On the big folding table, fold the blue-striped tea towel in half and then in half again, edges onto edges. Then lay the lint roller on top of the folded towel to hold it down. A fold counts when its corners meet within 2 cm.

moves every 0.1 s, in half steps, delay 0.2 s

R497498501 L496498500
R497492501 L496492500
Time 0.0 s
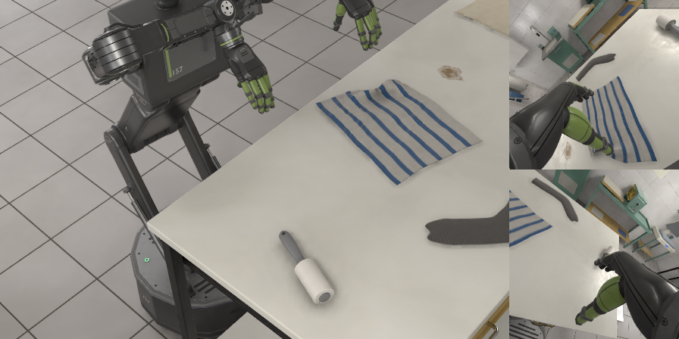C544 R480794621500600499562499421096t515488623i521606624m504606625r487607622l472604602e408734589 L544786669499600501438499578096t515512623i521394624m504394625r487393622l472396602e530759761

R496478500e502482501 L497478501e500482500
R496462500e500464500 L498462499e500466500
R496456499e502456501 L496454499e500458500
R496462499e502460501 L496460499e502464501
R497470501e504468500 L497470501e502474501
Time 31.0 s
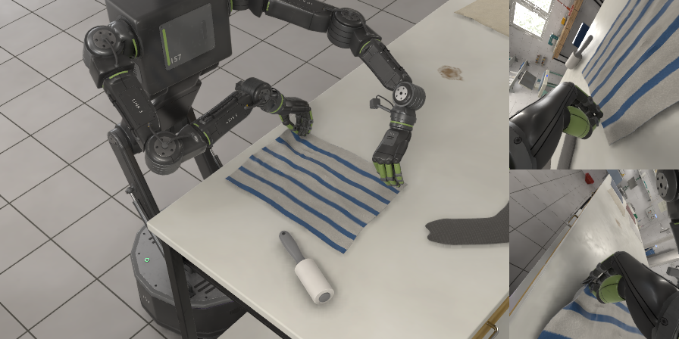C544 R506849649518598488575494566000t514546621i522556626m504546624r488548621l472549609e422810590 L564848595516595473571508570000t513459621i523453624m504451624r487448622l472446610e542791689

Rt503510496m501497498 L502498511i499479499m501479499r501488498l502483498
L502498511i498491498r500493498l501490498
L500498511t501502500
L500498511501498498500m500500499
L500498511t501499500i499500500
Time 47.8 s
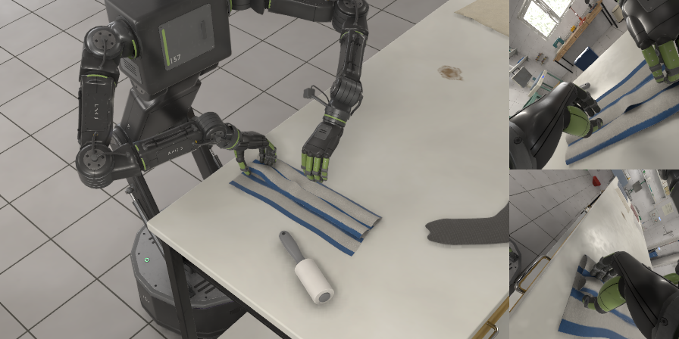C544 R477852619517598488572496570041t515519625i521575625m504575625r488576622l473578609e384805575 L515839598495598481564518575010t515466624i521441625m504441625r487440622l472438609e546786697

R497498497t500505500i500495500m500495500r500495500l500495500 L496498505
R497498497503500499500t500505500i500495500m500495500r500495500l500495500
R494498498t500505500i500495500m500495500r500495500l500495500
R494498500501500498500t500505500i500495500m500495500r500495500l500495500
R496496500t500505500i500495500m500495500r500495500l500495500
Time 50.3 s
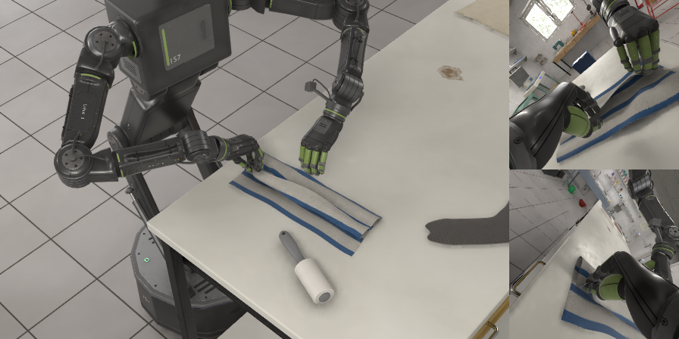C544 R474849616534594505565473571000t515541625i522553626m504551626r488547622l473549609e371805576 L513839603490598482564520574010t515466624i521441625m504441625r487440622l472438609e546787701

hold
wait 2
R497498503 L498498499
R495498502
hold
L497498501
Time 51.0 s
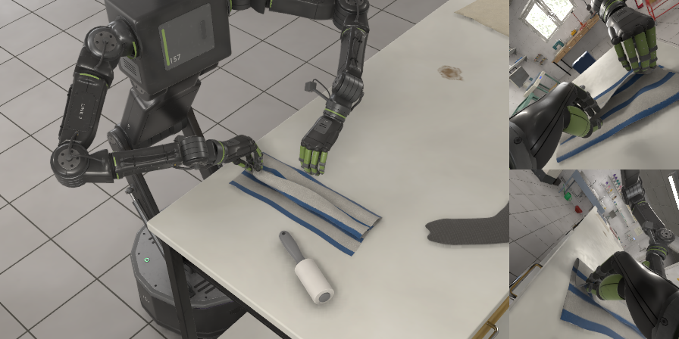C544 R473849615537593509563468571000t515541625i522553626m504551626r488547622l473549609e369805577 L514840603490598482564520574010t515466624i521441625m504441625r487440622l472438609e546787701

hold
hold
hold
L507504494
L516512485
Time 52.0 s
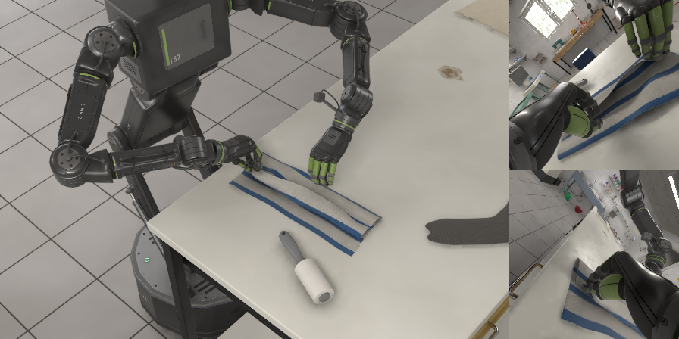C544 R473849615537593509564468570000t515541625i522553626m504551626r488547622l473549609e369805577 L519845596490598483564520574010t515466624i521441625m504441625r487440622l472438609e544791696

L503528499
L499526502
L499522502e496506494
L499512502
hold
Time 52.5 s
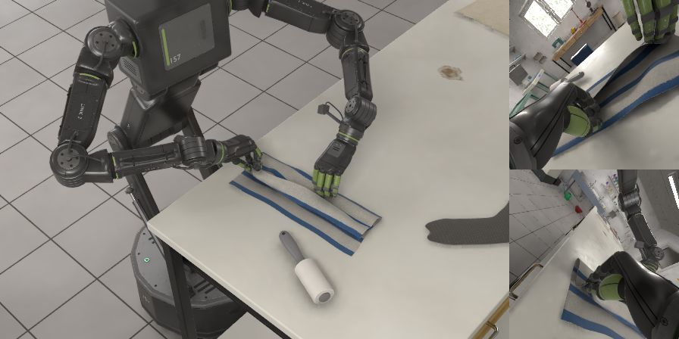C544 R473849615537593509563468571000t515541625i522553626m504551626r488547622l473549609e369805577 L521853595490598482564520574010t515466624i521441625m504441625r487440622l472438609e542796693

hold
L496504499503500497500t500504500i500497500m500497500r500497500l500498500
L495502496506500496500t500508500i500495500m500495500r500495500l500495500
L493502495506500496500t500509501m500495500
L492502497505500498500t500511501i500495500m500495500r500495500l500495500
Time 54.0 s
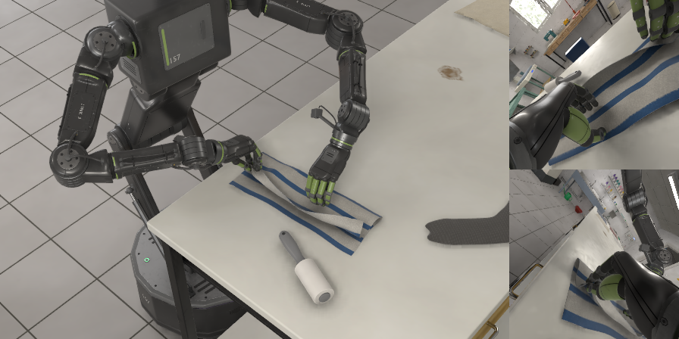C544 R473849615537593509563468571000t515541625i522553626m504551626r488547622l473549609e369805577 L519853591495599489565511575045t514485624i521425625m504425625r487425622l472423610e541792686

L497504501t501509500r500497500
L496504500501500498500t501510500i500495500m500495500r500495500l500495500
L496504500r500497500
L496504500t501509499i500495500m500495500r500495500l501496500
L496504500
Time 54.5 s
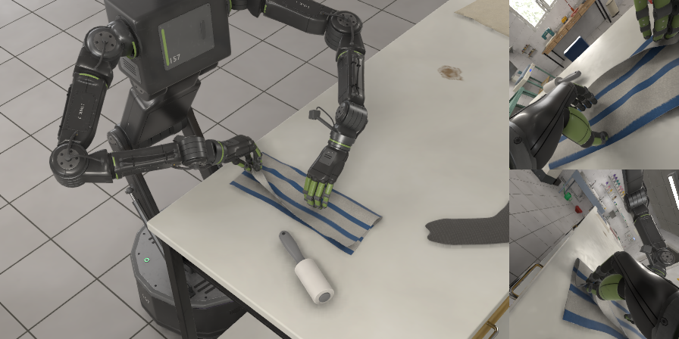C544 R473849615537593509563468571000t515541625i522553626m504551626r488547622l473549609e369805577 L518853590497600491565509575060t515493624i521418625m504418625r487418622l472415610e540791684

L496504500502500501500t501508499i500495500m500495500r500495500l500496499
L497504501t501505500
Rt505539479i496476489 L497502501t501506500i500495500m500496500r500495500l500496499
Rt503526488i497486494m501497497r499507501l498506501 L496502500i500497500
R499500502t501500497i499506499m500511499r499516501l498518501 L496502499500500500500t501506500i500496500m500495500r500495500l500496499
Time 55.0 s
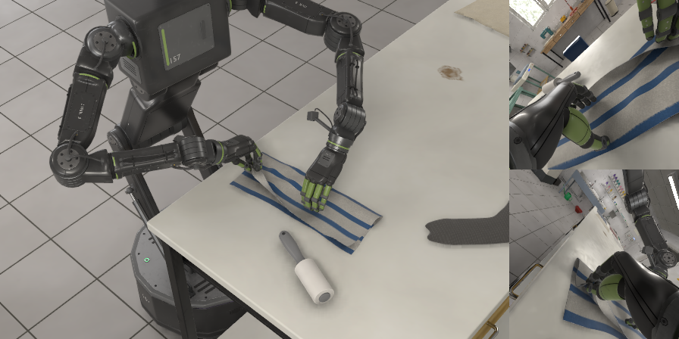C544 R473849615537593509563468571000t515541625i522553626m504551626r488547622l473549609e369805577 L517853589497600492565508575073t515500624i521412625m504412625r487412622l472410609e539791683

R499502502499500504500t500481499i499520499m500525501r499524500l498524500 L496502499
R496502499495502509500t501476499i500519499m500521500r500518500l501520499 L496502500t501505500i500495500m501495500r500495500l500496498
R493502495493502512500i500516499r501508499 L496502500
R490504492493502512500t500492500i500506500r501505499 L496502499500500500500t500505499i500495500m500495500r500496500l500495498
R485504488493502512500 L496502499
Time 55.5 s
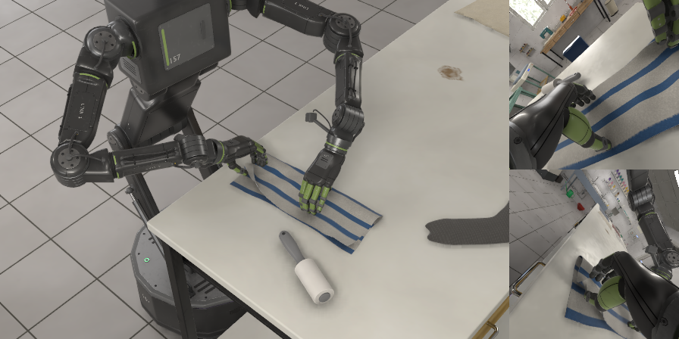C544 R472849615533594506565473571034t515523624i521571626m504573626r487571622l471574610e369805577 L516853588497600492565508575085t515506624i521405625m504405625r487404622l473406607e539791681

R478504485493502512500l501501500 L496502500t500505499i500496500m500495500r500495500l499494497
R473504486493502512500i500499500 L496500500500500500500
R473502486494502511500 L496500499t500504499i500496500m500495500r500495500l500495498
R475500482494502511500 L496500499m500497500
R475502480493502512500 L496500499500500500500t500504498i500496499m500495500r500496500l500495497
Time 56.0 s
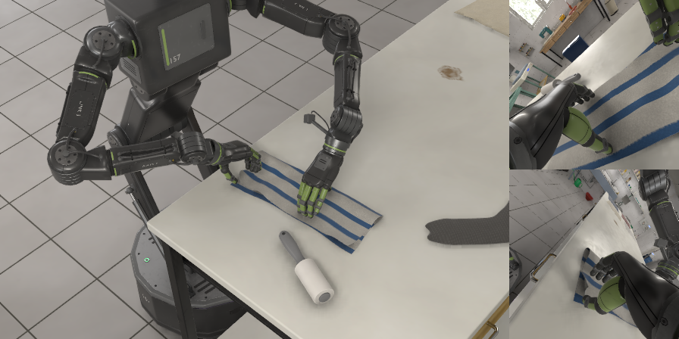C544 R467851610522598500569485571040t515519624i521575626m504574625r487574621l473577609e369801575 L515853586498600492565507575096t515512623i521399625m504399625r487398622l472402606e538791680

R477500481 L496500499m500497500
R478498479 L496498499t500501499
R480496480 L496498500t500499500
R484490486 Lt500497501
R489476490 Lt500495501
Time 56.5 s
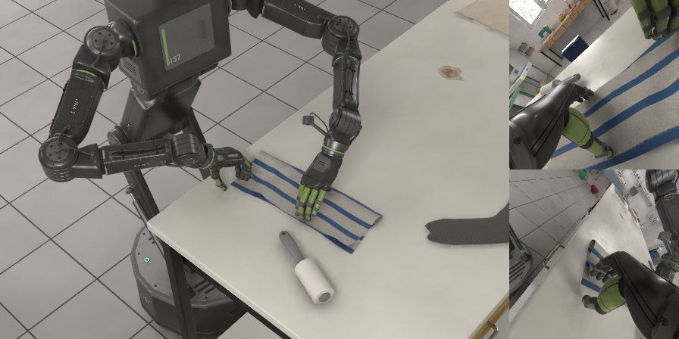C544 R460852604516599496571492570040t515519624i521574626m504574625r487574621l473577609e364798575 L514854585498600493565507575096t515516621i521395624m504394625r487394622l472396602e537791679

R493464495 Lt501494502
R496456499 Lt501494502
R497454501
R499462502e505480493
R501474503
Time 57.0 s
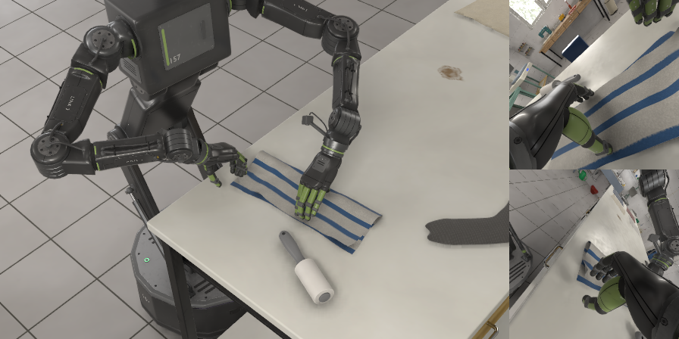C544 R458844602516599496571492570040t515519624i521574626m504574625r487574621l473577609e361795575 L514853585498600493565507575096t515511623i521395624m504394625r487394622l472396602e537791679

R501486503 Lt500498500
hold
R499498502
hold
L499498502
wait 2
R502498501
Lt500498501
hold
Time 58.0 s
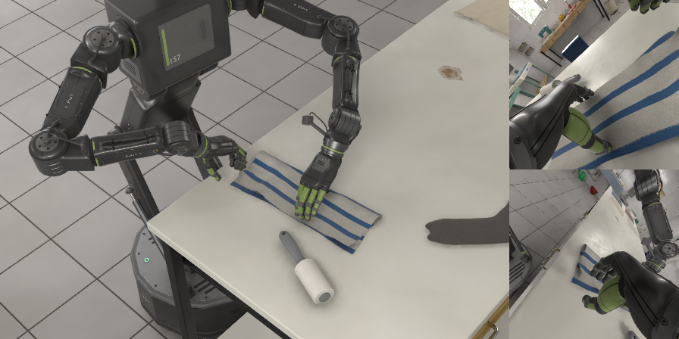C544 R458839601516599496571492570040t515519624i521574626m504574625r487574621l473577609e361792574 L514853585498600493565507575096t515509623i521395624m504394625r487394622l472396602e537791679

hold
Lt500499500
hold
Lt500499500
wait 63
Lt499499500
hold
hold
Lt500499500
Lt500498500
hold
Lt500498501
Lt500499501
hold
hold
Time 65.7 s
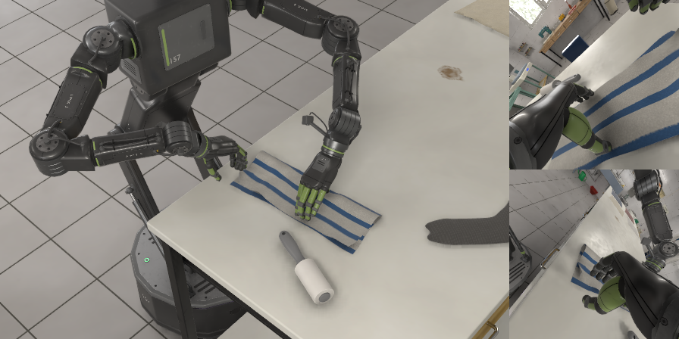C544 R458839601516599496571492570040t515519624i521574626m504574625r487574621l473577609e361792574 L514853585498600493565507575096t515508623i521395624m504394625r487394622l472396602e537791679

hold
Lt500500499
hold
hold
Lt501499501
hold
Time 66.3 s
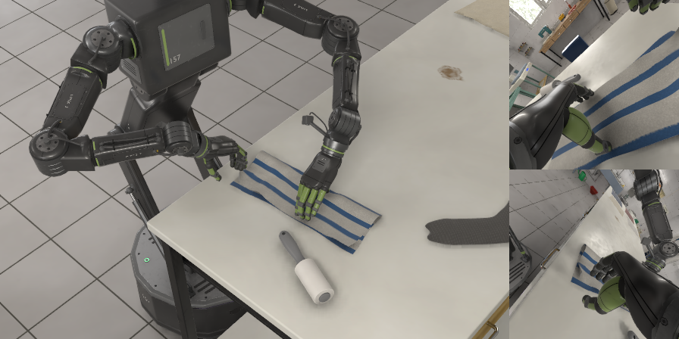C544 R458839601516599496571492570040t515519624i521574626m504574625r487574621l473577609e361792574 L514854585498600493565507575096t515508622i521395624m504394625r487394622l472396602e537791679

hold
hold
hold
Lt501500500
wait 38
R509500512499498502500t500488500i500512500m500512500r500512500l500511500 L499484502t500482502i500512501m500512500r501511500l500508505
R520504522t500480500i500520500m500519501r500517501l500518498 L502468501t500483501
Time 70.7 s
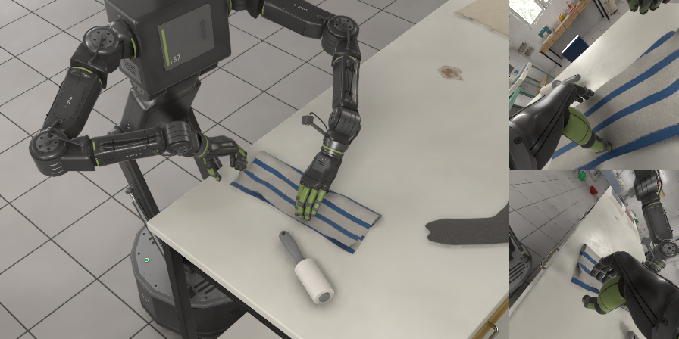C544 R458839601516599496571492570040t515519624i521574626m504574625r487574621l473577609e361792574 L514853585498600493565507575096t516508623i521395624m504394625r487394622l472396602e537791679

R528506529499496502500m500517500r500517500 L510460491496498494500i500512500m500511500r500510499e504472495
R529508532499496504500l500508497 L518464481494498487500t499498500i500510500m500512500r500510500l500506503
R531506533499496504500t500497500l500503499 L527476467491500478500t499499500i500501500m500501500r500507500l500506503
R531506531499496504500r500502500 L537490458489500472500t500485499i499506500m500503500r500506500l500507502
R529508530499496504500 L541494453486498469500t500498500i500501500m500501500r500504500l500506501
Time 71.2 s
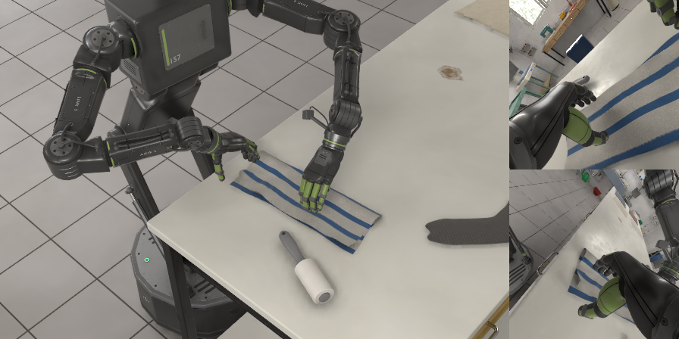C544 R464841607513599496569494572079t515499624i521594626m504594625r487594622l472595607e369794573 L517846582505599490565505576065t515492625i521412626m504411626r488410622l472406607e538786678

R529508530499496502500 L543494452486498469500t501488499i500509500m500508499
R529508532499496502500 L542494449486498469500t500507500i500502500m500504500l500499499
R529510532497496503500 L541496451486498467500m500502500e474490465
R523516525 L534500459486498469500i500498500e479492471
R517524519499498502500 L526504469488500474500e481500476
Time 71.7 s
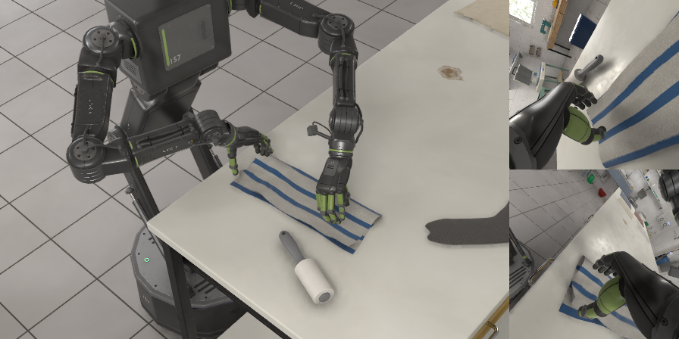C544 R472844615510599495566497575080t515499625i521594626m504594625r487595622l472596607e382797572 L530845568533592479564495577053t515485624i521418626m504416625r488415622l473417611e534784670

R509530512 L518516481493500485500
R502530505 L510522491
R499532502 L503528499
R499526502 L499524502
R499514502 L499516504
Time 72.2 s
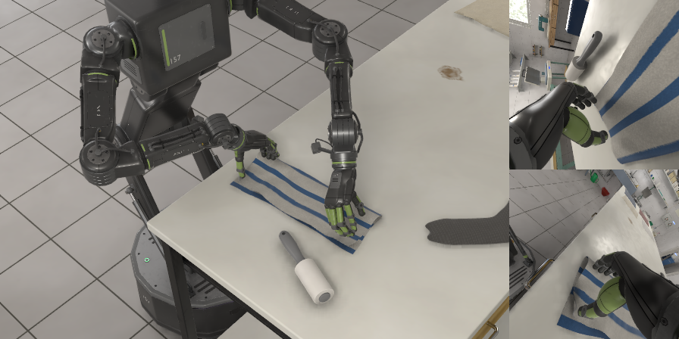C544 R475851618509599495565498576080t515499625i521594626m504594625r487595622l472596607e388801574 L536849561546584473562491578060t515490624i521416626m504415625r488415622l474417611e529785664

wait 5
Rt500501500
hold
hold
R499502502 L499502504
R499506502 L499504504
L499504504
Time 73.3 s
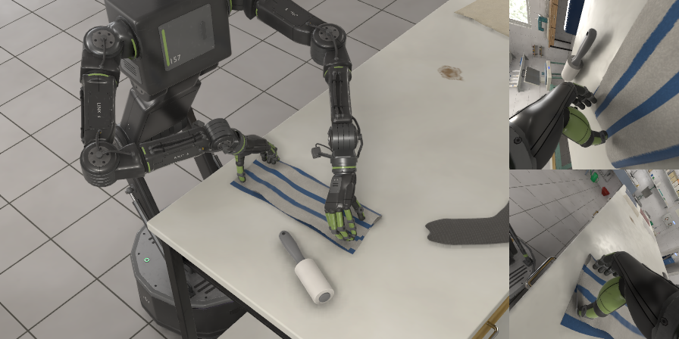C544 R476854618509599495565498576079t515499624i521594626m504594625r487595622l472596607e387803574 L536852561546584473562491578060t515490624i521416626m504415625r488415622l474417611e528787664

Rt501501500
hold
hold
R498504499t501499500i500502500m500502500r500502500l500501499 L502502501
R496504499501502498500t501497500i500504500m500504500r500504500l500503499 L505502498i501499500
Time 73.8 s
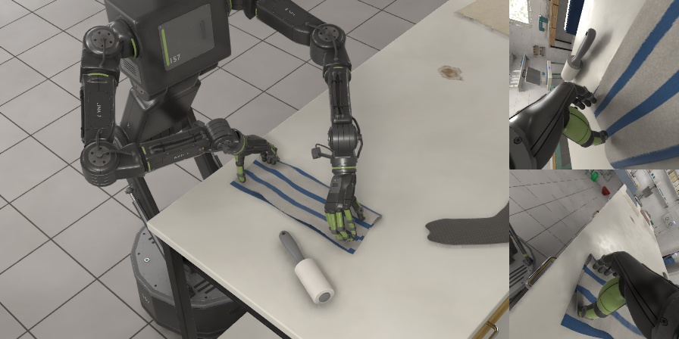C544 R476855618509599494565499576080t515499624i521594626m504594625r487595622l472596607e388803574 L536853561546584472562491578060t515490624i520416626m504415625r488415622l474417611e528788664

R494504498501504498500t501496500 L506502496
R494504498502504501500t501493500i500504500m500504500r500504500l499505498 L506502496
R492504497t502493500 L504502495
R492504497500502500500t502492499i500504500m500504500r500504500l500504498 L506502496i501499500
R492504497t503494498 L506502496
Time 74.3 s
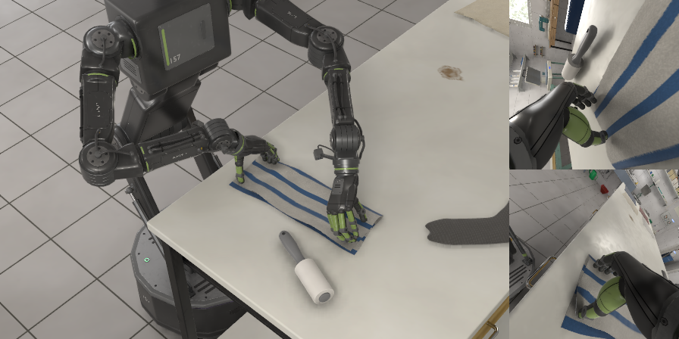C544 R475855618509599494567499575089t514495624i521599626m504599625r487600622l472599605e387803574 L537853559546584472563492578060t515491624i521416625m504415625r488415622l474417611e527789662

R494504498502502501500 L505502498
R496502499t504498499 L503502499
R497498501t504500500 L502500501
R497488501501502498500t504501501 L501486503
R497474501t503502501 L501468503i500498500
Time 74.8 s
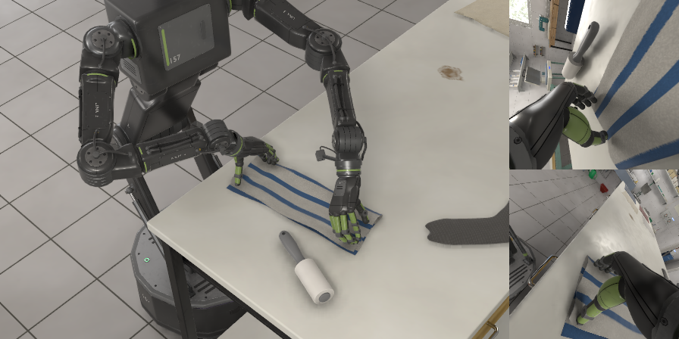C544 R474855617508599494567499574096t514488622i521603625m504602625r487603622l472602604e386803574 L538853558546585472563492577060t515491624i522416625m504415625r488415622l474417611e525789661

R499456502t500503501e503478492 L499448508i500499500
R500448504500502500500t498508501i500494500m500494500r500495500l500496502e508472490 L500438517i499500500
R502462505501514503500t498514501i500488500m500488500r500489500l500491504 L506446530502498505500i499501500
R502482505503528503500i500489500m500488500r500489500l500491504 L508462541505498510500
R504492501504534501500i500490500m500488500r500489500l500493503 L510472548504500512500e531482537
